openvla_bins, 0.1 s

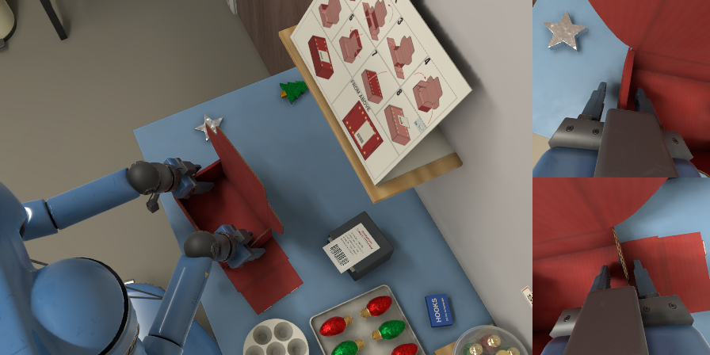R -34 168 1533, 48 6 88, 57 73 -37, 43. L -168 2 1603, 51 0 86, 58 74 -34, 52. Base. Camera 1479, -3 -43 -90

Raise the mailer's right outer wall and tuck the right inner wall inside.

129 123 119 122 118 133 148 128 129 128 120 118 131 250 128 128 128
